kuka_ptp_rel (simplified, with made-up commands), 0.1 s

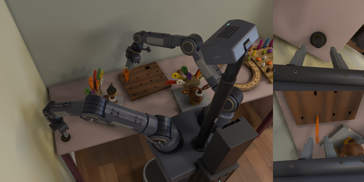R joints -27 66 -1 50 3 63 -63, 586 137 161, 0 38 -93, -100 2 1, 24. L joints 57 38 8 71 -20 57 68, 367 634 75, 0 0 -100, -94 -35 0, 56. Torso joints 527. Base. Camera -413 538 1318, 55 -25 -79, -42 -91 0

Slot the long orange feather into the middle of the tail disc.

R: PTP_REL {A1 -0.06, A2 0.89, A3 0.06, A4 -0.08, A5 -0.04, A6 -0.82, A7 0.07}
